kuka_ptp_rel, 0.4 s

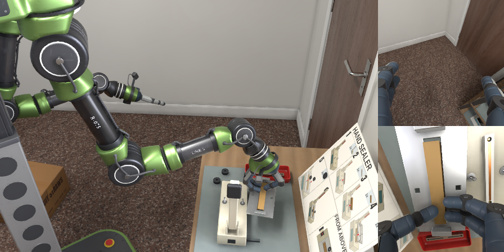R joints 19 9 94 -20 -65 -150, 547 -423 103, 2 -3 -100, -68 73 -4, 7, tips 0 -12 128, 12 11 130, -12 11 130. L joints -1 -29 122 39 -38 69, 470 206 157, 78 26 -57, 31 -95 0, 126, tips 0 75 145, 12 -74 147, -12 -74 147. Torso joints 669. Base. Camera -88 -1039 1010, 41 69 -60, 84 -54 -3

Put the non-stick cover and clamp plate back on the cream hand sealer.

R: PTP_REL {A1 -2.16, A2 -6.20, A3 7.29, A4 0.68, A5 -0.47, A6 -1.51}
R: GRIP(0.0)
